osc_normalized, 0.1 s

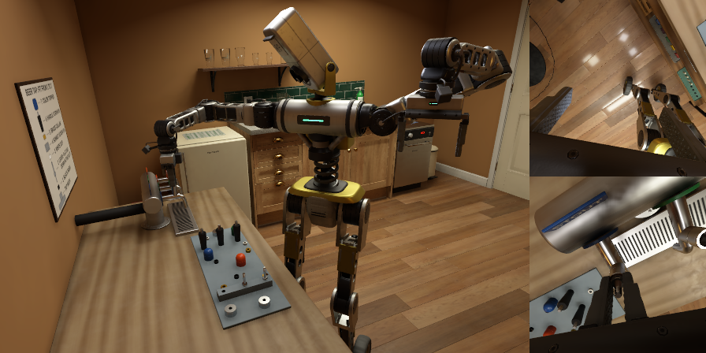R 318 -490 208, 0 0 -100, -81 -59 0, 14. L 330 374 423, 0 0 -100, 0 -100 0, 110. Base. Camera 1164 416 641, -81 -48 -34, -49 87 -5

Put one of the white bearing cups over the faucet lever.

[0.000, 0.000, 0.000, 0.000, 0.000, 0.000, 0.82, 0.000, 0.000, 0.000, 0.000, 0.000, 0.000, -1.00, 0.000, 0.000, 0.000]
